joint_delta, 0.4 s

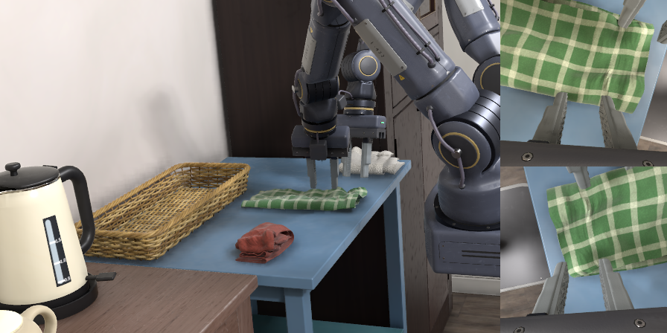R joints 8 27 24 126 -31 32 -42, 359 -91 838, 4 27 -96, 99 -13 0, 31. L joints -15 36 13 115 -30 31 -30, 398 3 844, 9 -25 -96, -99 -16 -5, 33. Torso joints 450. Base. Camera -159 1558 1337, 41 -88 -26, -91 -39 -10

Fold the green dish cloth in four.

R502510513499476502447500 L522494540554501468445500 B500500500
